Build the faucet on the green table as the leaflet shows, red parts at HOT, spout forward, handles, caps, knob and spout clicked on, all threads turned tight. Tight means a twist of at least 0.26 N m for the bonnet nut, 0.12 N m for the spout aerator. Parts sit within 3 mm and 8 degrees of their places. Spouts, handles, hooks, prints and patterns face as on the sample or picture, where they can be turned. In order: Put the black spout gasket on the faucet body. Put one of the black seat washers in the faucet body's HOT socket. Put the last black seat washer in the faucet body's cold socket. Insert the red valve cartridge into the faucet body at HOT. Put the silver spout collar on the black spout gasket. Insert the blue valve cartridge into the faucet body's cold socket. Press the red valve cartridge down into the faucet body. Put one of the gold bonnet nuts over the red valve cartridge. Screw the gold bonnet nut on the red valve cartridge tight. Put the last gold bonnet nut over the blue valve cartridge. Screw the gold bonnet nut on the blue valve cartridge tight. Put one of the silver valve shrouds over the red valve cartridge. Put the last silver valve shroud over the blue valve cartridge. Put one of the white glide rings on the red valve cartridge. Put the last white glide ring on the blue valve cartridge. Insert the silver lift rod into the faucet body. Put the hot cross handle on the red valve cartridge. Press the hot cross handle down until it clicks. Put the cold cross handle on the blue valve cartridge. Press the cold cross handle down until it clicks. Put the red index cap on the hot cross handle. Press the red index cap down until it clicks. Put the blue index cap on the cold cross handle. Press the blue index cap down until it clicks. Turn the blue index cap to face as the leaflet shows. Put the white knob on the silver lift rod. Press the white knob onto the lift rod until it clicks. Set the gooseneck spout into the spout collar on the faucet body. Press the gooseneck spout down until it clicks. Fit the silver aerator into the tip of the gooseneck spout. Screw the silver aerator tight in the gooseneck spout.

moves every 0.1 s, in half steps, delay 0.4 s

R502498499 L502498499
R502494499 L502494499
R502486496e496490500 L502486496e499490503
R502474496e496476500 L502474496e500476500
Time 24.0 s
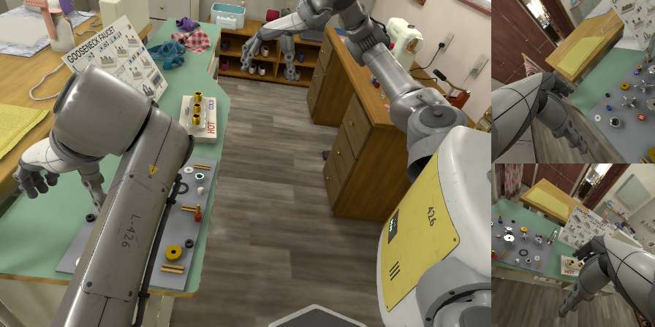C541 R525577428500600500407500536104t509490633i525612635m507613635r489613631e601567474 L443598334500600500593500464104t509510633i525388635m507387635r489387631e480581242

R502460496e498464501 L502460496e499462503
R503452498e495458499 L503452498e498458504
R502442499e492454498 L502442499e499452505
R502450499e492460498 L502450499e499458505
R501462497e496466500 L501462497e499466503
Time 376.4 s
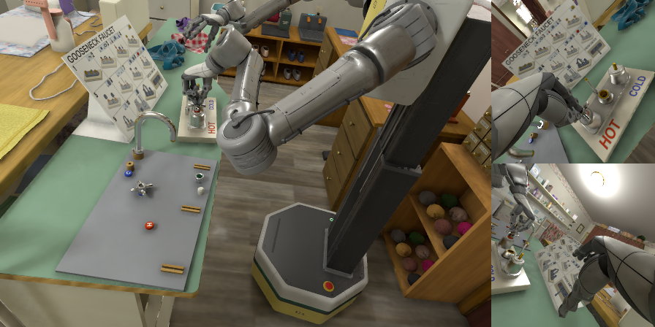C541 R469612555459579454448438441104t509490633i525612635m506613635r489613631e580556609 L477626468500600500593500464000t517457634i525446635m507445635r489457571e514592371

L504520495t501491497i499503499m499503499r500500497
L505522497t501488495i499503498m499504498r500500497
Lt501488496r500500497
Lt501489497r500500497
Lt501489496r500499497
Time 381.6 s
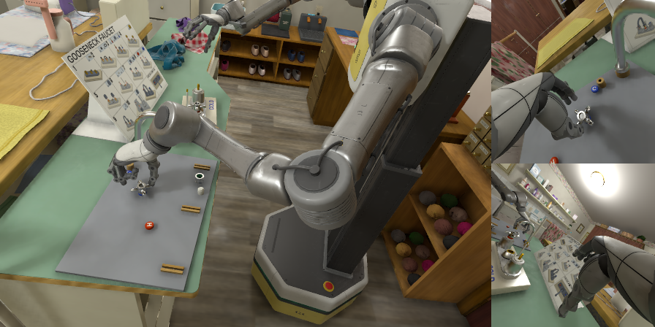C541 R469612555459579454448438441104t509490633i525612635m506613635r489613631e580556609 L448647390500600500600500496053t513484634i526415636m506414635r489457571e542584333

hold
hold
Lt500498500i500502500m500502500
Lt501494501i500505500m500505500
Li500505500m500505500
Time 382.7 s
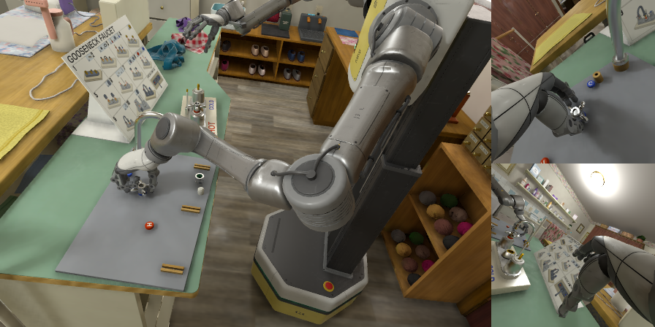C541 R469612555459579454448438441104t509490633i525612635m506613635r489613631e580556609 L448651390500600500600500496040t514477634i526421636m506420635r489457571e542586334

Li500506499
Li500506500
Li500505500
Li500505500
Li500506499
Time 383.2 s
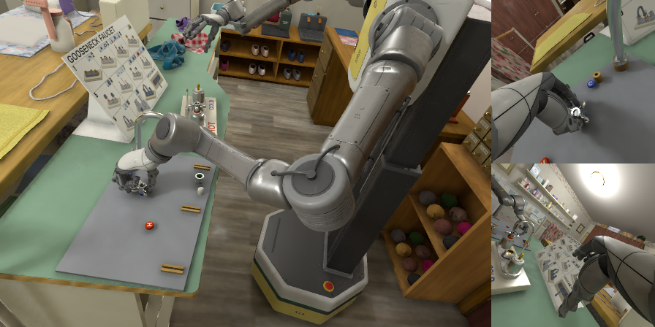C541 R469612555459579454448438441104t509490633i525612635m506613635r489613631e580556609 L448651390500600500600500496031t514474635i526430636m506423636r489457571e542586334

Li500505500
Li500505500m500499500
Lt500495500i499501499m500501500
Lt501487498i498503498m500505499r500500497
Lt501483496i498505497m500507498
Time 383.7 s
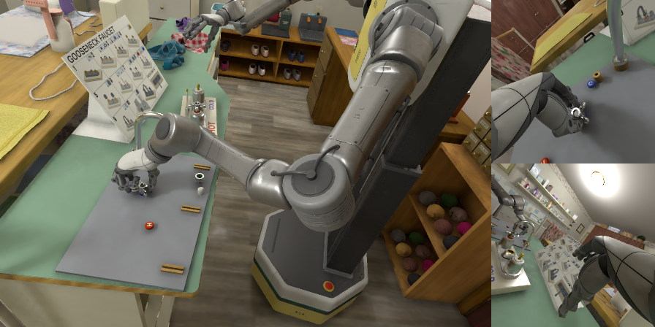C541 R469612555459579454448438441104t509490633i525612635m506613635r489613631e580556609 L448651390500600500600500496028t514475634i526439635m506423635r489457571e542586334

Lt501486496i498507497r500500497
Lt501485497i498510497m500508498r500500497
Lt501485497r500500497
Lt501485497r500500497
Lt501483496r500499497
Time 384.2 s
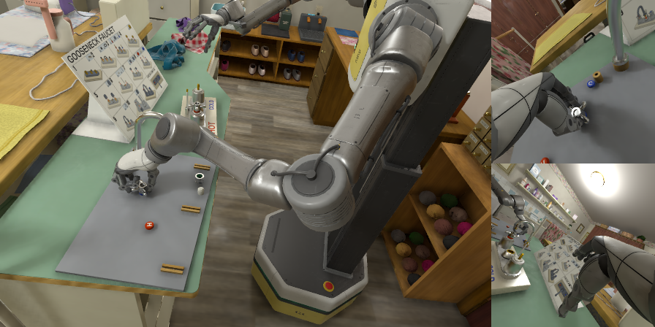C541 R469612555459579454448438441104t509490633i525612635m506613635r489613631e580556609 L448651390500600500600500496024t515472634i525440635m506424635r489457569e542586334

L502494499t501483495m500508498r500499497
L502474499t501482495i498510496r500499497
L502446499t501482495r500499498
L503418501t501482495
L504396502t501480495i498511496m500509497r500498499
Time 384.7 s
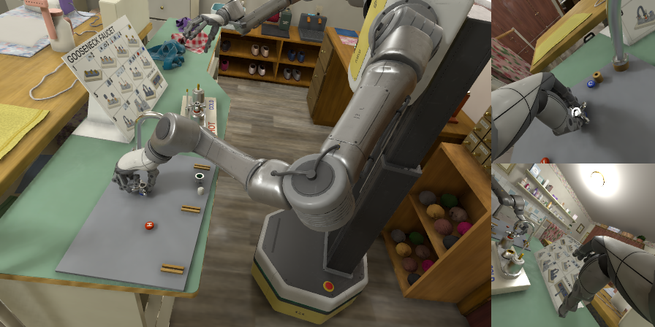C541 R469612555459579454448438441104t509490633i525612635m506613635r489613631e580556609 L448651390500600500600500496023t515472634i525441636m506425635r489456563e542585334

L502376503t501480494i498511495
L504368511500502500500t501480494e476422486
L511380547500506500500t500480494
L520402586500508500500t500480494i498511496
L523424611500510500500t500480494
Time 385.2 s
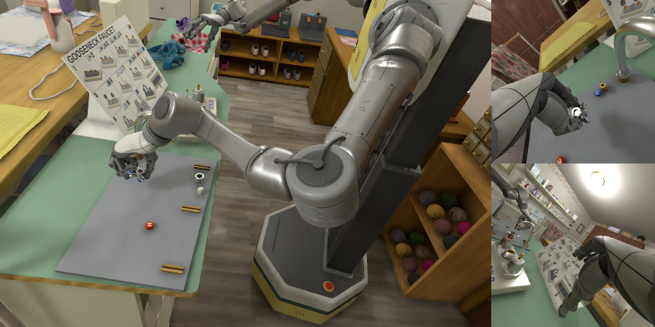C541 R469612555459579454448438441104t509490633i525612635m506613635r489613631e580556609 L448632391500600500600500496023t515472634i525441636m506425635r489454561e540573329

L526440624501512497500t500480494
L528448627501512497500t500480495
L529452629500512500500t500480495
L528462632500512500500t500480495
L529474634500514500500t500480494e428514599
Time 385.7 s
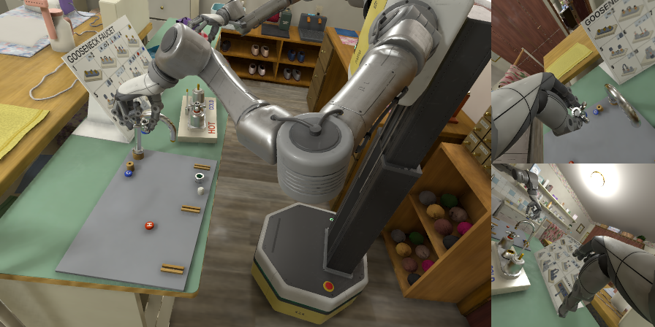C541 R469612555459579454448438441104t509490633i525612635m506613635r489613631e580556609 L452605410499600500599501490023t515472634i526441636m507425635r489453560e528567336

L530488635502514499500t500480494e436516604
L530502635502514499500t500480494e444522611
L529518634502512499500t500480494e454528612
L529528629501512502500t500480494e466530610
L529540626501512502500t500480494e477532608
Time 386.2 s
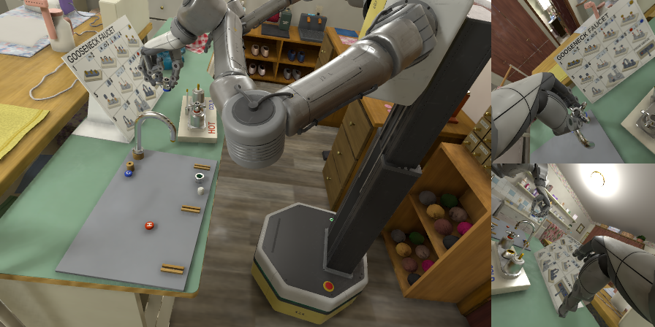C541 R469612555459579454448438441104t509490633i525612635m506613635r489613631e580556609 L458596442500600500598500480023t515472634i526441636m507425635r489453560e512570355

L527548623503512501500t500480494e487532605
L526552621502512499500t500480494e493532603
L525552615502512499500t500480494e500528599
L521550596503510501500t500480494e506526582
L517548569503506501500t500480494e509524559
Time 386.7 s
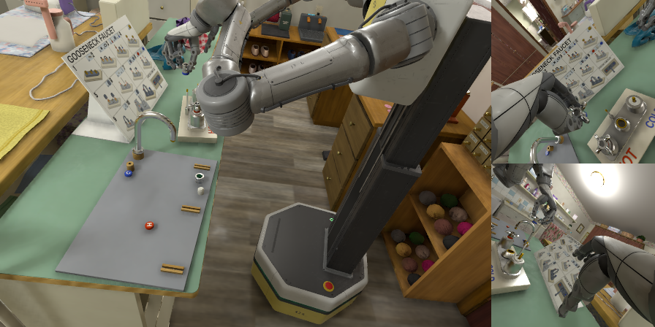C541 R469612555459579454448438441104t509490633i525612635m506613635r489613631e580556609 L465602478500600499595500468023t515472634i526441636m507425635r489453560e501577385

L510544533503504501500t500480494e511522531
L502538508t500480494e511520507
L500522496t500480494e506512499
L501508495t500480494
Lt500480494
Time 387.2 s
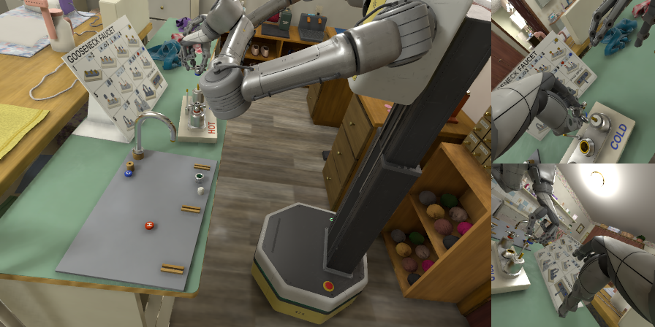C541 R469612555459579454448438441104t509490633i525612635m506613635r489613631e580556609 L472617508501600499591499459023t515472634i526441636m507425635r489453560e502585410

Lt500480494
Lt500480494
Lt500480494
Lt500480494
Lt500480494
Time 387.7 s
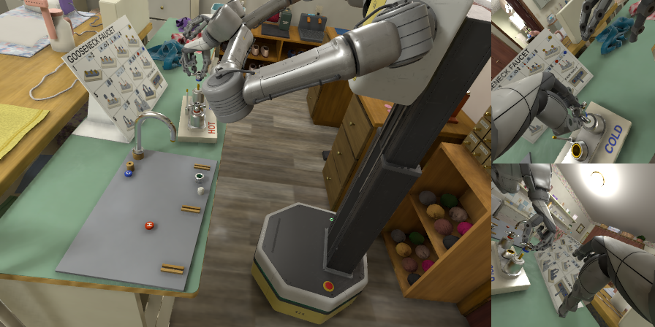C541 R469612555459579454448438441104t509490633i525612635m506613635r489613631e580556609 L472621508500600500591500459023t515472634i526441636m507425635r489453560e502587409

L501498495t500480494
L500498493t499480494
Lt499480494
Lt499480494
Lt499480494
Lt499480494
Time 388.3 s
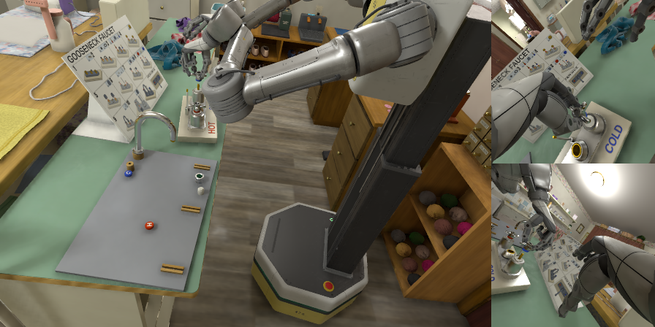C541 R469612555459579454448438441104t509490633i525612635m506613635r489613631e580556609 L472622508500600500591500459023t515472634i526441636m507425635r489453560e502587409

L502498499500498500500t499480494
L503504498t499480494
L503508498500496500500t499480494
L505508497t499480494
L503508498501498502500t499480494
L502506496t499480494
L502504496t499480494
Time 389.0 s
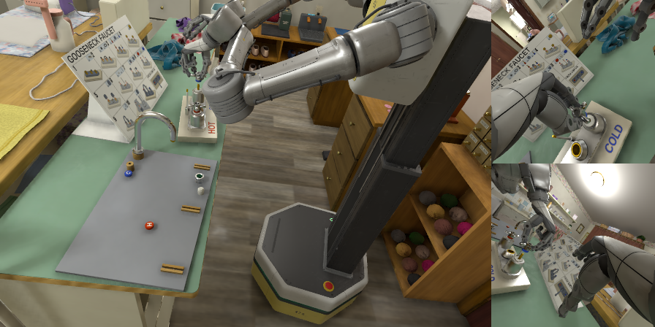C541 R469612555459579454448438441104t509490633i525612635m506613635r489613631e580556609 L472622507500600500592500460023t515472634i526441636m507425635r489453560e503587409

L501504497t499480494
L501504497t499480494
L501504497t499480494
L503504498t499480494
L503506498t499480494
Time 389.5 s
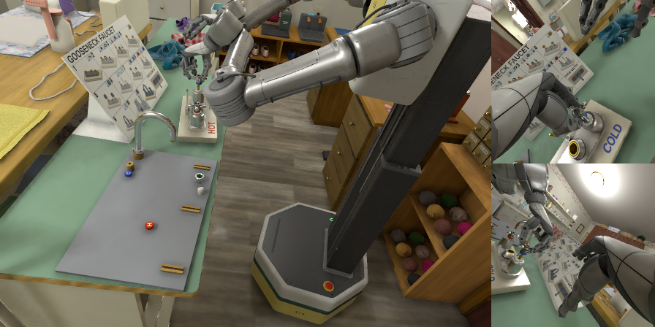C541 R469612555459579454448438441104t509490633i525612635m506613635r489613631e580556609 L472625507500600500592500461023t515472634i526441636m507425635r489453560e504589409

L502508499t499480494
L502510499t499480494
L503510498t499480494
L503510498t499480494
L503510498t499480494
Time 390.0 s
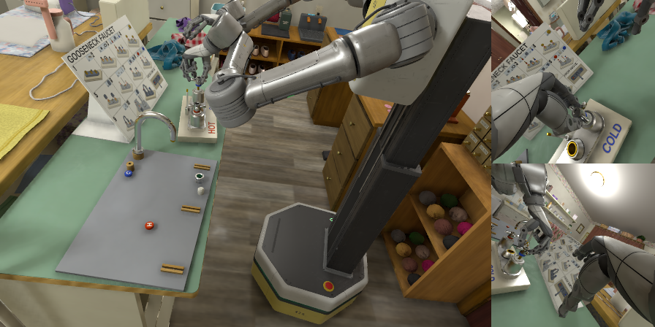C541 R469612555459579454448438441104t509490633i525612635m506613635r489613631e580556609 L472627507500600500592500461023t515472634i526441636m507425635r489453560e504590409

Lt499480494
Lt499480494
Lt499480494
Lt499480494
Lt499486497i498508497m500507498
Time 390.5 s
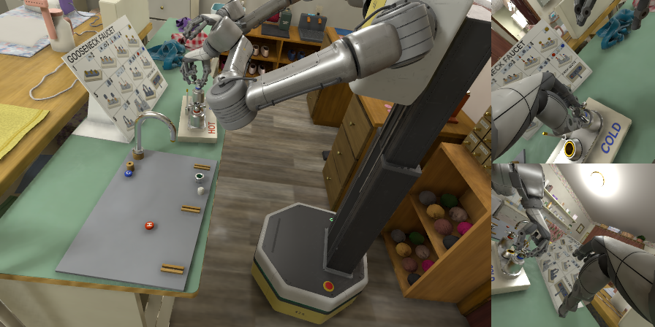C541 R469612555459579454448438441104t509490633i525612635m506613635r489613631e580556609 L472630507500600500592500461023t515472634i526441636m507425635r489453560e505591409

Lt500496499i499502499m500502499
Lt500501500i500499500m500499500
hold
hold
L501498497t500501500i500499500m500499500
Lt500502500i500498500
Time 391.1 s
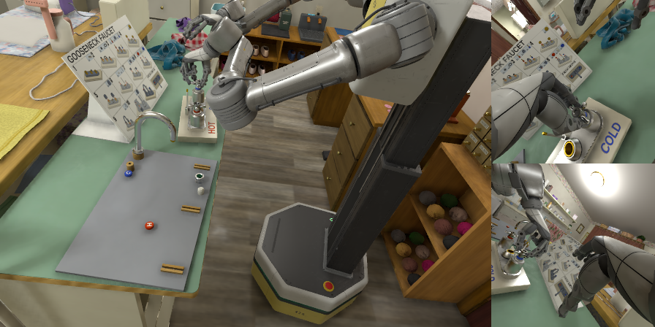C541 R469612555459579454448438441104t509490633i525612635m506613635r489613631e580556609 L472630507500600500592501461024t515472634i526440636m507424635r489453560e505591409

Lm500499500
L502494496
L502478496t500499500
L501464497
L501472497t500497500i500499500r500501503
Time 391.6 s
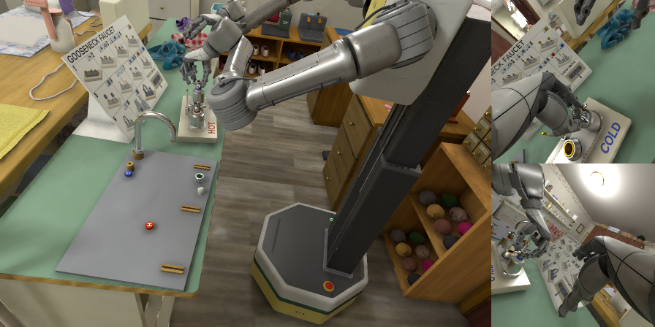C541 R469612555459579454448438441104t509490633i525612635m506613635r489613631e580556609 L472630508500600500592500461028t514474634i526438636m507422635r489453560e505591409

Li499496500m500501500r500501505
Li499493499m500502500r500501506
Lt500499500i500492499m500503500r500501506
L505498497t500498500i500505500m500502500r500502506
L512498493t501496500i500504500m500504500
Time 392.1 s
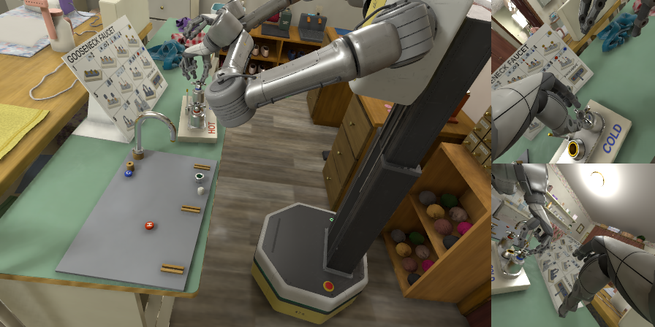C541 R469612555459579454448438441104t509490633i525612635m506613635r489613631e580556609 L472625507500600501592500461029t515474634i526436636m507421635r489453561e504589409

L517498490t501496500i500504500m500505500e499498494
L513498490t501496500i500504500m500505500
Lt500497500i500505500m500505500
Lt500497500i500506500m500505500
Lt500497500i500506500m500505500
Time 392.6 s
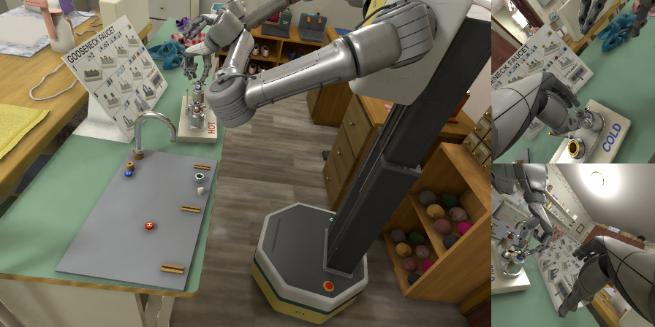C541 R469612555459579454448438441104t509490633i525612635m506613635r489613631e580556609 L473625507500600500592500461024t515470634i526434636m506425635r489456571e504590409

Lt501497500i500505500m500505500
Lt501497501i500504500m500505500
Lt501496501m500505500
L502500499t501496500m500505500
L502506499t501494500m500505500
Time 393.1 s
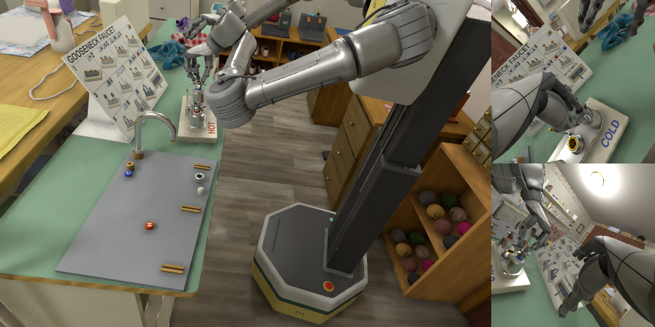C541 R469612555459579454448438441104t509490633i525612635m506613635r489613631e580556609 L474625506500600500592500461011t516465634i526441636m506434635r489456571e504589408

L502510496t501494500m500505500
L502510496t501496500m500501500
L502514496t501495498i499502499m500503499r500500499
L502516496t501492497i499503498m500504498r500500497
L502520496t501488496i498505498m500506498
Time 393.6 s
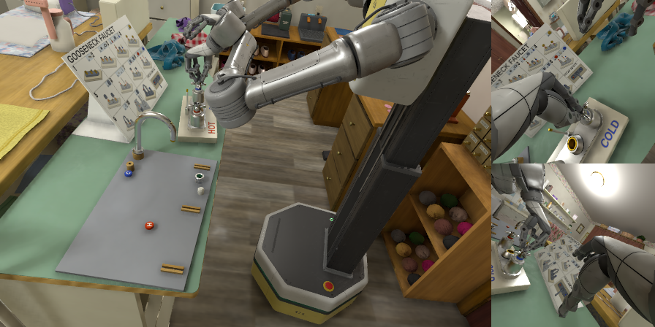C541 R469612555459579454448438441104t509490633i525612635m506613635r489613631e580556609 L474625506500600501592501461000t517458635i526445636m506442635r489456571e504590408

Lt501489496r500500497
L503520494t501489496r500500497
Lt501489496r500500497
Lt501489496r500500497
Lt501489496r500499497
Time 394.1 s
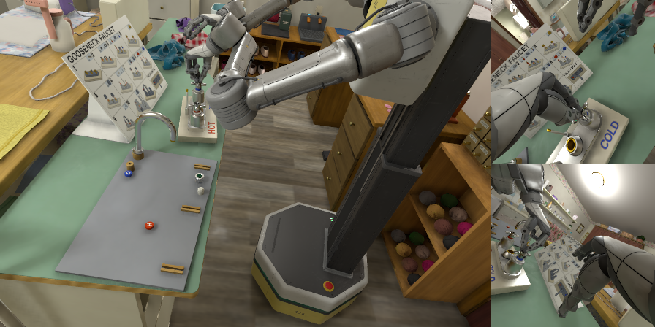C541 R469612555459579454448438441104t509490633i525612635m506613635r489613631e580556609 L474626507499600501592502461000t518455634i526446635m507446634r489456569e504590408

Lt501489496r500499497
L501496497499500498500t501489496
L502484496496500498500t500494497i500500499m500498499r500501501
L504470495t499503500i501492501m500492501r500501506
L506454494t499509500i500490500m500489501r500501509
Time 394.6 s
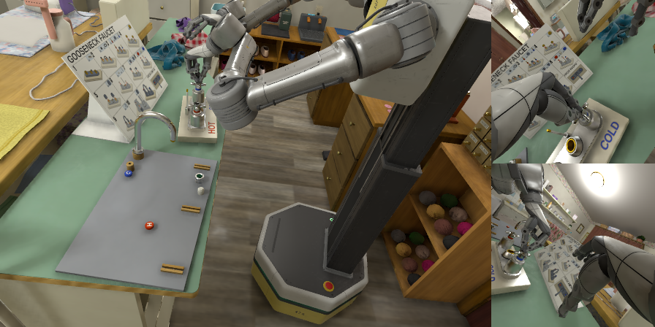C541 R469612555459579454448438441104t509490633i525612635m506613635r489613631e580556609 L474626507499600502592502461000t518455634i525447635m507447634r489456564e505590407

L506450494
L505468497
hold
L499498498
hold
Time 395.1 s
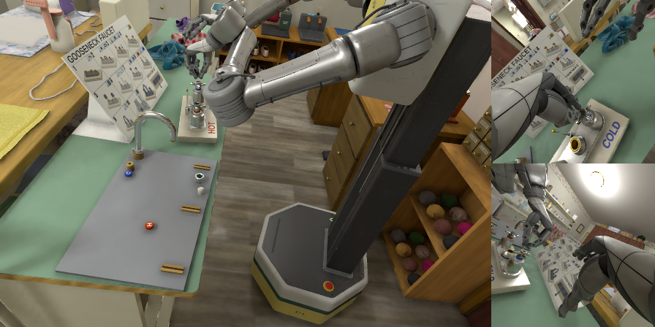C541 R469612555459579454448438441104t509490633i525612635m506613635r489613631e580556609 L474620506500600500592500461002t517458634i526439636m507440635r489457568e503588408

L502498492t499503501i500498500m500497500
L506494474t499506500i500494500m500494500
L509490451500498500500t499509500i500491500m500491500
L511490424t499508500i500492500m500492500e503496433
L516490403e507496413
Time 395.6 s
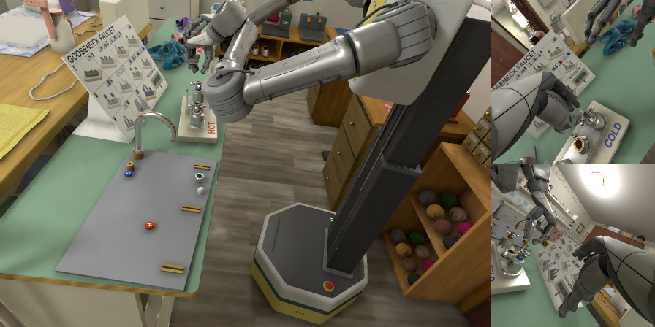C541 R469612555459579454448438441104t509490633i525612635m506613635r489613631e580556609 L474617506500600500592500461012t516463634i525435635m507435635r489457571e502586409

L518488383e517496393
L520488371e526492381
L520488366e535484373
L518488367e546478372
L514492365e556468370
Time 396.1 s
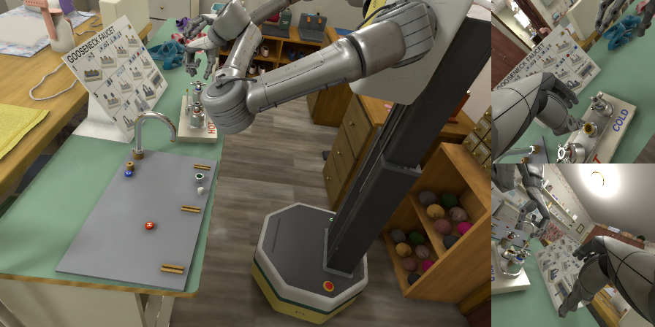C541 R469612555459579454448438441104t509490633i525612635m506613635r489613631e580556609 L476615491500600500593501462032t515473634i525425635m507425635r489457571e503586394

L510496365
L502500365
L494504367
L490510367
L484514368e587418408
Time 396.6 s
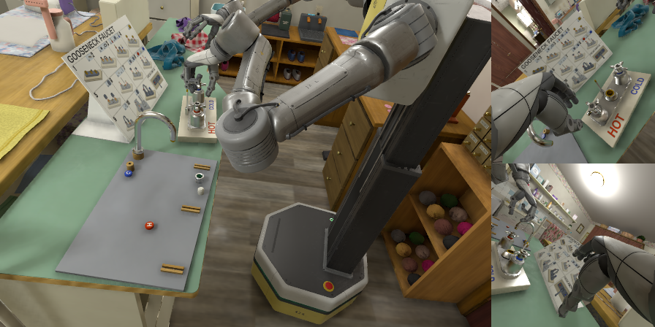C541 R469612555459579454448438441104t509490633i525612635m506613635r489613631e580556609 L481612456499600501593501462033t515474634i525425635m507424635r489457571e515582359

L476518371e580412426
L471522374
L466526374498498501500
L464528378
L460528380
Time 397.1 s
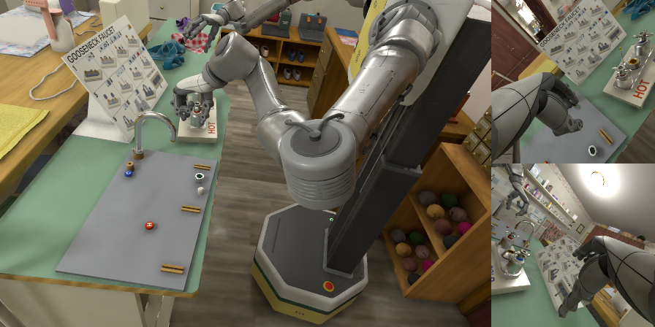C541 R469612555459579454448438441104t509490633i525612635m506613635r489613631e580556609 L479614420500600500592500462033t515474634i525425635m507424635r489457571e538564328

L460530380
L462534383
L467540395
L477554428
L490564462
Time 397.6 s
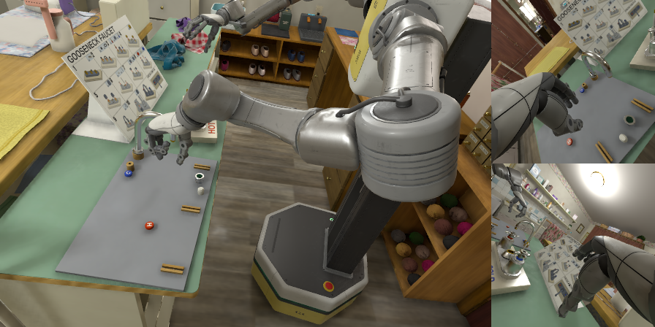C541 R469612555459579454448438441104t509490633i525612635m506613635r489613631e580556609 L467622383500600500593500462033t515474634i525425635m507424635r489457571e555543317

L496556486
L501536497
L504516502
hold
L504498502
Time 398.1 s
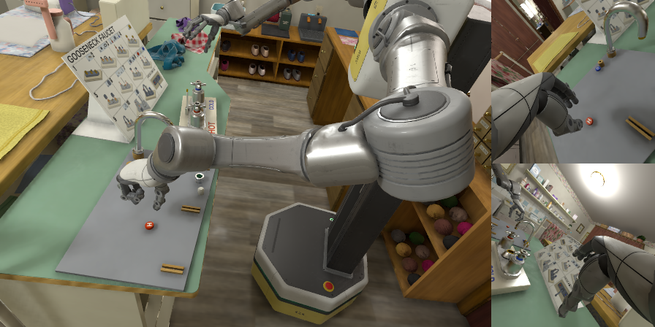C541 R469612555459579454448438441104t509490633i525612635m506613635r489613631e580556609 L461635363500600500593500463033t515474634i525425635m507424635r489457571e555546317

hold
hold
hold
L502498503
L503498505
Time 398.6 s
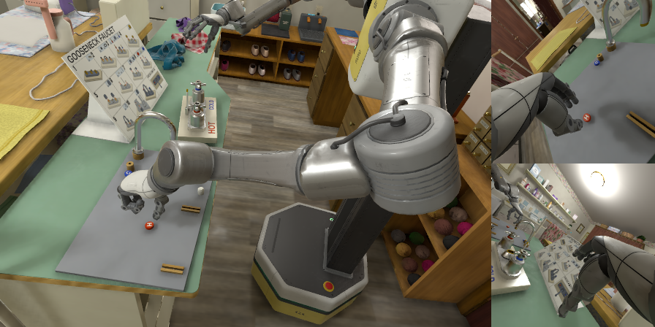C541 R469612555459579454448438441104t509490633i525612635m506613635r489613631e580556609 L460640363500600500593500463033t515474634i525425635m507424635r489457571e555551317

hold
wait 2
L503516501
L503536501
L502550499
L502552499
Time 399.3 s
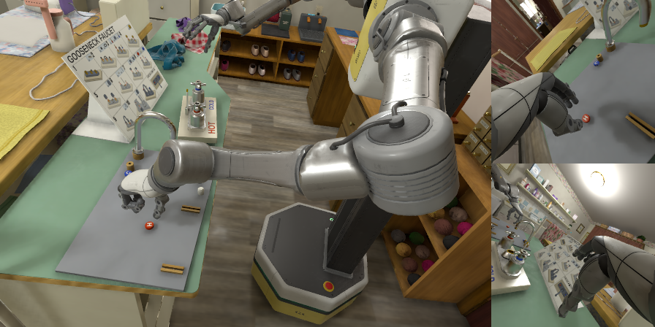C541 R469612555459579454448438441104t509490633i525612635m506613635r489613631e580556609 L460640363500600500593500463033t515474634i525425635m507424635r489457571e555551317

L503540501
L503526501
L503512501
hold
hold
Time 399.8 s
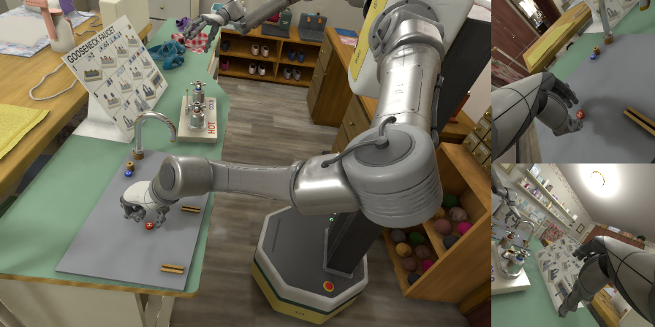C541 R469612555459579454448438441104t509490633i525612635m506613635r489613631e580556609 L460650363500600500593500463033t515474634i525425635m507424635r489457571e555560318

Lt500498500i500502500m500502500
Lt501494500i500505500m500505500
hold
Lt501495500i500505500m500505500
Lt501496500i500505500m500505500
Lt501496500i500505500m500505500
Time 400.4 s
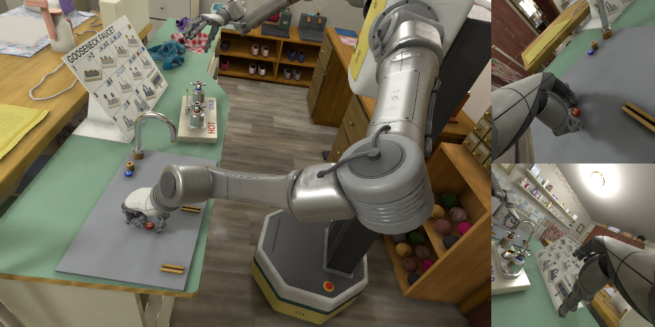C541 R469612555459579454448438441104t509490633i525612635m506613635r489613631e580556609 L460654363500600500593500463033t515474634i525425635m507425635r489457571e555563319

Lt501496500i500505500m500505500
Lt500500499i500505500m500505500
Lt500496499i500501499m500501499
Lt501491498i499502499m500502499r500500498
Lt501486497i499503499m500503498r500500497
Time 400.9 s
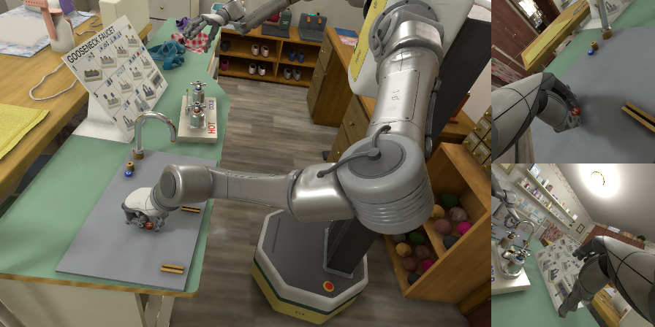C541 R469612555459579454448438441104t509490633i525612635m506613635r489613631e580556609 L460654363500600500593500463017t516467635i526434636m507434635r489457571e555563319

Lt501488497i499505499m500505498r500500497
Lt501489497i499507498m499506498r500500497
Lt501489497r500500497
Lt501489497r500500497
Lt501489497r500500497
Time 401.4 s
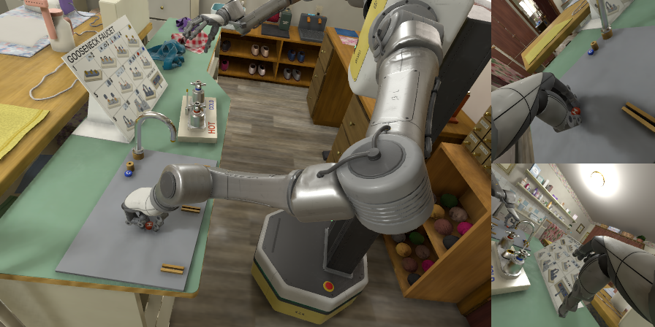C541 R469612555459579454448438441104t509490633i525612635m506613635r489613631e580556609 L460654363500600500593500463014t516465634i526434636m507434636r489457570e555563319

Lt501489497r500499497
L503494501t501489497r500499497
L504476502t501489497
L507454508t501489497r500499498
L519442533t500489497
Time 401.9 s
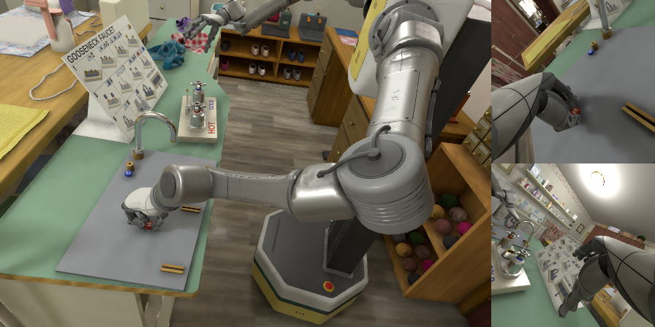C541 R469612555459579454448438441104t509490633i525612635m506613635r489613631e580556609 L460654363500600500593500463014t516465634i526435636m506435635r489457565e555563319

L533440562t500489497r500498499
L545442585502502499500t500489497e501482497
L551442600t500489497
L555440607500504500500t500489497
L553442608t500489497
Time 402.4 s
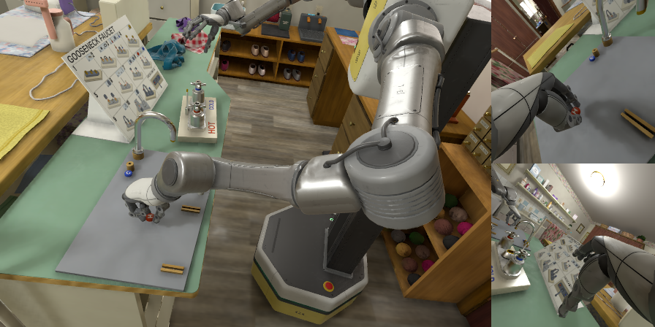C541 R469612555459579454448438441104t509490633i525612635m506613635r489613631e580556609 L462646366500600500593500463014t516465634i526435636m506435635r489455561e556558318

L548444611t500489497
L540448618502504499500t500489497
L532456623t500489497
L523462623t500489497
L513468626500504500500t500489497e407570579
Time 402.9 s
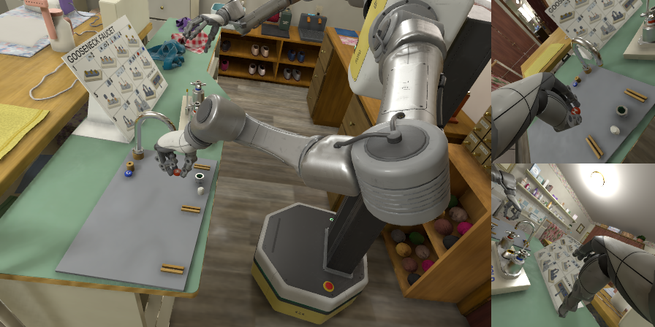C541 R469612555459579454448438441104t509490633i525612635m506613635r489613631e580556609 L475630392499600499592500461014t516465634i526435636m506435635r489453560e555557318

L504476630t500489497
L493484631501504497500t500489497
L485488629502504499500t500489497
L484490627t500489497
L483494618500502500500t499489497
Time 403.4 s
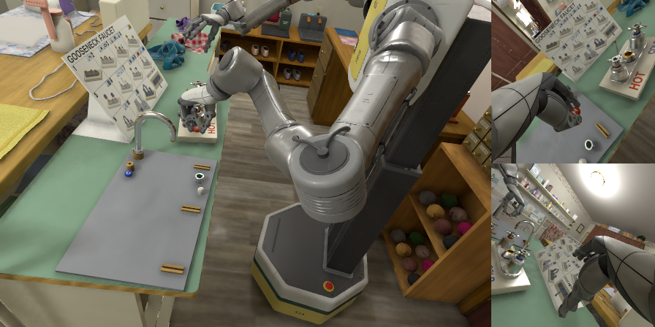C541 R469612555459579454448438441104t509490633i525612635m506613635r489613631e580556609 L482619425499600500591501459014t516465634i526435636m506435635r489453560e538574331

L486506596500502500500t499489497e453518594
L491520565501502502500t499489497
L497530532t499489497
L501532506t499489497
L501520495t499489497
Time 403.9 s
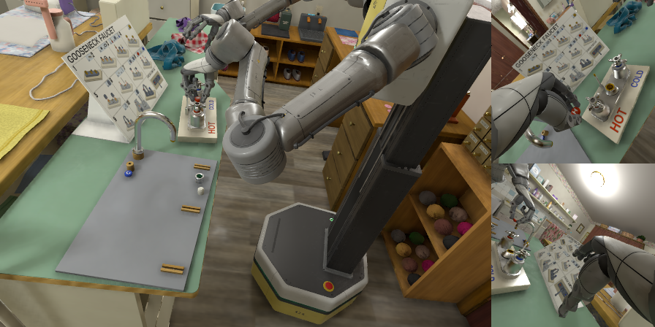C541 R469612555459579454448438441104t509490633i525612635m506613635r489613631e580556609 L478617460501600500590499456014t516465634i526435636m506435635r489453560e515587363

Lt499489497
Lt499489497
Lt499489497
Lt499489497
Lt499489497
